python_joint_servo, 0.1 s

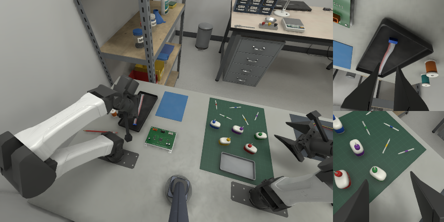R joints -48 -7 130 54 45 71, 318 -362 116, 54 45 -71, 80 -54 27, 75. L joints 15 -45 145 51 104 26, 229 279 74, 51 11 -85, -25 97 -2, 30. Camera -89 20 634, 57 16 -80, 28 -96 0
right.servo_j([-0.834, -0.124, 2.267, 0.949, 0.791, 1.244])
right.gripper.move(0.075)
left.servo_j([0.254, -0.779, 2.525, 0.895, 1.812, 0.448])
left.gripper.move(0.030)

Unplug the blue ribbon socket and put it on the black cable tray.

left.servo_j([0.247, -0.731, 2.386, 0.987, 1.808, 0.442])
